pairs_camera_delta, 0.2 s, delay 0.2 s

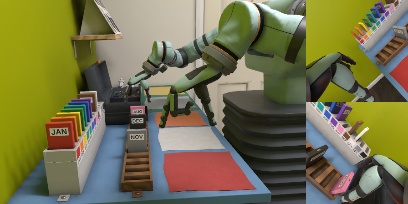R -59 -6 954, 3 97 26, -100 4 -4, 52, tips 12 -4 104, 13 83 105, 5 37 62. L 66 39 488, 3 97 25, 100 -4 4, 60, tips 13 10 103, 13 -88 104, 5 -37 62. Base. Camera 345, -3 -97 -25

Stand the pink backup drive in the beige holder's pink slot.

R: position x=+0 y=+3 z=+2 rotation rx=+0.0 ry=+0.0 rz=+0.1 grip=+1 thumb thumb_x=+0 thumb_y=+0 thumb_z=+0 index index_x=+0 index_y=+0 index_z=+0 middle middle_x=+0 middle_y=+0 middle_z=+0 | L: position x=+4 y=+1 z=-1 rotation rx=-0.1 ry=+0.1 rz=-0.3 grip=+1 thumb thumb_x=+0 thumb_y=+1 thumb_z=+0 index index_x=+0 index_y=-1 index_z=+0 middle middle_x=+0 middle_y=+0 middle_z=+0 | base forward=+0 left=+0 turn_left=+0.0
